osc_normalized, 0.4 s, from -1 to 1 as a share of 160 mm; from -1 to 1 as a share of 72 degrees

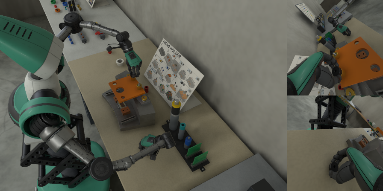R 464 -274 20, -1 1 -100, -64 77 1, 25, tips 16 27 124, 24 66 125, 6 67 125, -10 43 56, -22 42 51. L 498 133 223, 2 0 -100, -33 94 -1, 25, tips 16 -26 124, 25 -66 125, 6 -67 125, -10 -43 56, -22 -42 51. Base. Camera 277 -881 1168, 18 65 -74, 96 -28 -1

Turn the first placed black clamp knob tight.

[0.000, 0.000, 0.000, 0.000, 0.000, 0.000, 0.79, 0.000, 0.000, 0.000, 0.000, 0.000, 0.000, 0.000, 0.000, 0.000, 0.000, 0.000, 0.000, 0.000, 0.000, 0.000, -0.002, -0.006, -0.005, 0.006, -0.002, -0.137, 0.79, 0.002, -0.006, 0.000, 0.000, 0.000, 0.000, 0.000, 0.000, 0.000, 0.000, 0.000, 0.000, 0.000, 0.000, 0.000, 0.000, 0.000, 0.000]
